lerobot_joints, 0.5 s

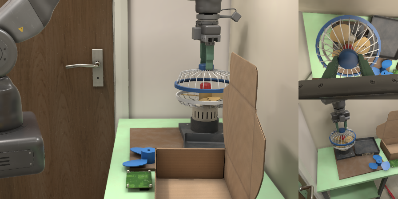R joints -15 51 57 0 71 25, 686 100 236, 0 0 -100, -17 -98 0, 44. Torso joints 467. Camera 104 -1015 416, 33 92 -23, 94 -33 0
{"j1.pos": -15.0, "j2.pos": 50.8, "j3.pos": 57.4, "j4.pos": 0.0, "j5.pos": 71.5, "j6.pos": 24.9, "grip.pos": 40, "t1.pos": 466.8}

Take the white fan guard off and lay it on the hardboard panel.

{"j1.pos": -14.9, "j2.pos": 49.5, "j3.pos": 55.3, "j4.pos": 0.1, "j5.pos": 75.1, "j6.pos": 24.9, "grip.pos": 31, "t1.pos": 466.4}
